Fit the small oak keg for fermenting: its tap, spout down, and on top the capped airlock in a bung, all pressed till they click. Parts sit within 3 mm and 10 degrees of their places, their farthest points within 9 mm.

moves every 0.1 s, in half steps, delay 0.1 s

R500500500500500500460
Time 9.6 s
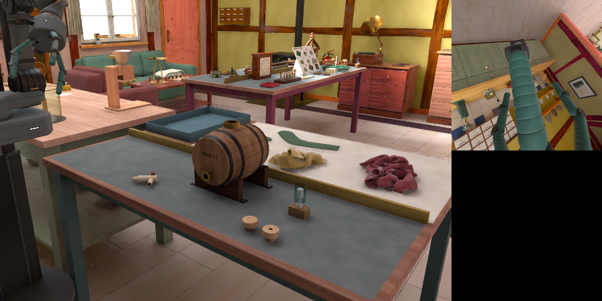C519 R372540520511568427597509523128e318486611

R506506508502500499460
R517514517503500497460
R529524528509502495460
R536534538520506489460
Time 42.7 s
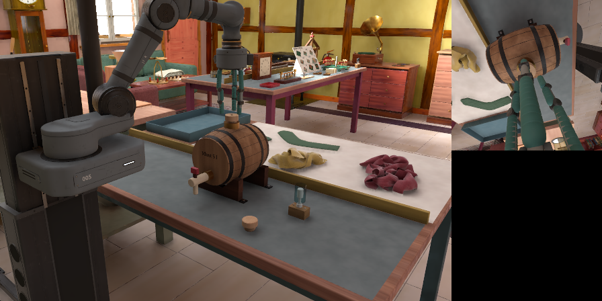C519 R502574577500600500475500403054e451497547

hold
hold
hold
hold
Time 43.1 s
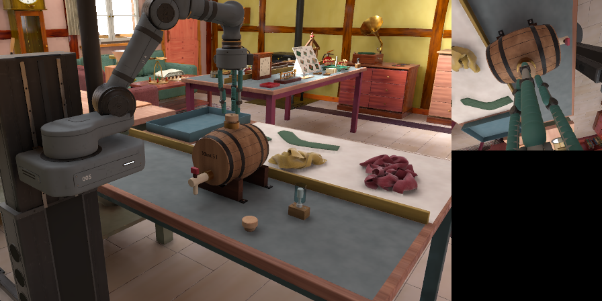C519 R502574577500600500475500403035e451497547

hold
hold
R500506500
R500512500
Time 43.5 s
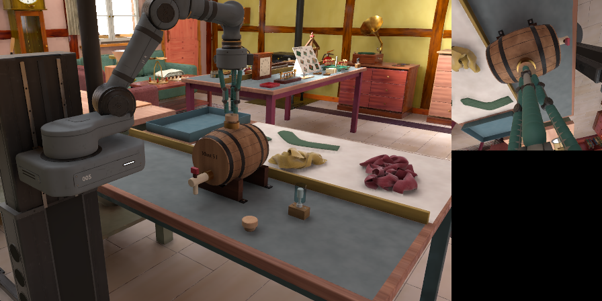C519 R502574577500600500475500403021e451497547

R500514500
R500514500
R500514500
R500518500
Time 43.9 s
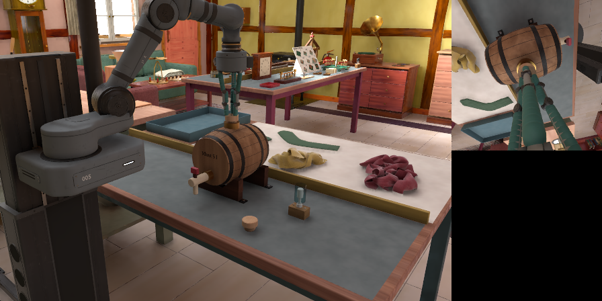C519 R501576577500600500475500403021e451498548

R502524499
R502528499
R502532499
R500538500
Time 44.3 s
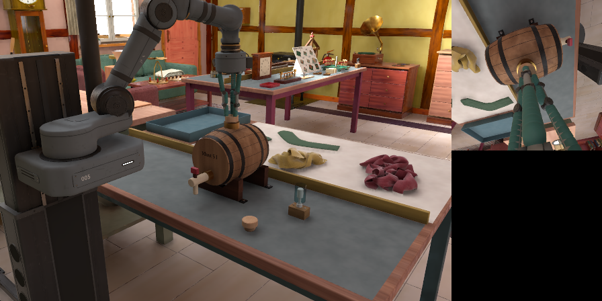C519 R501577577501600501475501403021e450497548

Re509502498
R500532500
hold
hold
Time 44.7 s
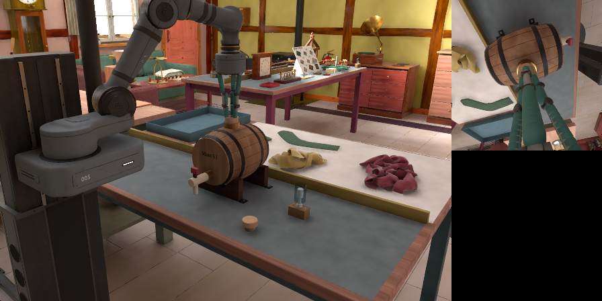C519 R501577577501600501475501403021e451497547

R502514499497500503534
R505496496498500501500
R521478475499494496500
R539466453501488489500
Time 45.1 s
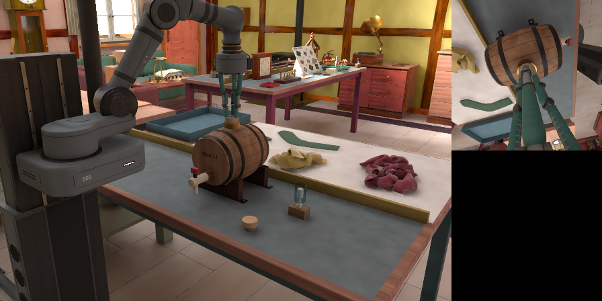C519 R502576576501600500476500403029e451497546

R553478438503484482500
R559498433504478476500
R559512436502476475500
R557516437501476473500
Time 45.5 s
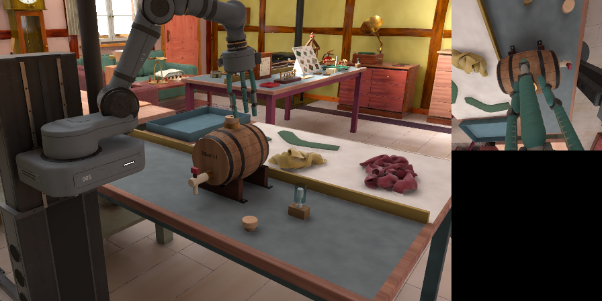C519 R514573562515599504490505401055e450494538

R559522433500476474500
R561526429497476477500e507498471
R564532427494474487500e531506472
R564538427490472498500
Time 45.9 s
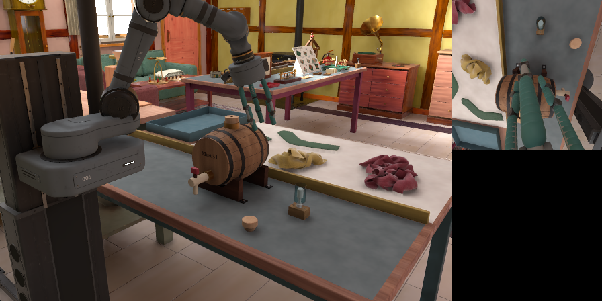C519 R528579547531595507510504401055e449492530

R564544427487472506500
R560548428486474514500
R556554433486474517500
R553562438487474516500
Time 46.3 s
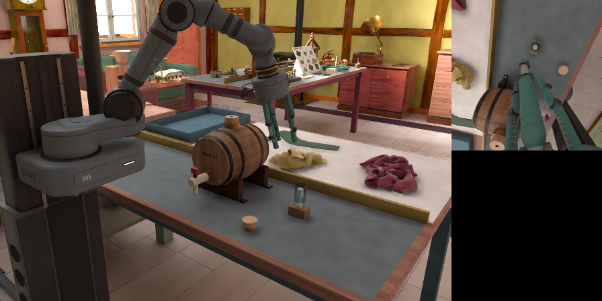C519 R541589531523597504531497405055e466497523

R545568450489476515500
R535568464492482512500
R520554481497490505500
R509538492498496501500
